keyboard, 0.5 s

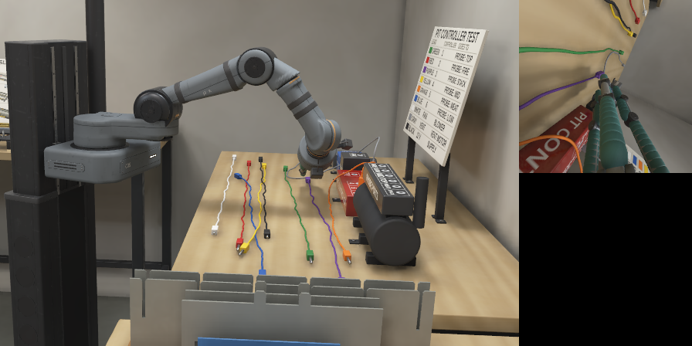R 163 434 1860, -2 50 86, -87 -43 23, 28. Base. Camera 1347, 1 23 97, 100 -3 0

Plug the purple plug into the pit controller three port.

> a1 f6 w1
